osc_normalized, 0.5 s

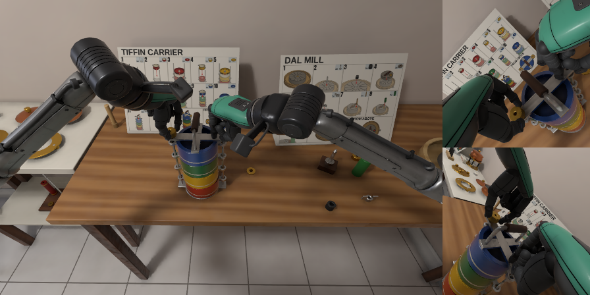R 471 11 212, 25 26 -93, 66 66 36, 0, tips 21 44 80, 17 50 125, 6 44 74, -10 40 66, -22 38 60. L 475 113 222, 1 -1 -100, -97 26 -1, 7, tips 12 -33 124, 19 -65 125, 7 -45 70, -9 -41 63, -21 -39 57. Base. Head 0 42. Camera 110 0 543, 70 0 -72, 0 -100 0

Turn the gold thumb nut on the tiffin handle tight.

[0.000, 0.000, 0.000, 0.000, 0.000, 0.000, 1.00, 0.000, 0.000, 0.000, -0.005, 0.007, -0.002, 0.000, 0.000, 0.000, 0.000, 0.000, 0.000, 0.000, 0.000, 0.000, 0.000, 0.000, 0.000, 0.000, 0.000, 0.000, 1.00, -0.059, 0.037, 0.017, 0.054, -0.034, 0.014, 0.000, 0.000, 0.000, 0.000, 0.000, 0.000, 0.000, 0.000, 0.000, 0.000, 0.000, 0.000, 0.000, 0.000]
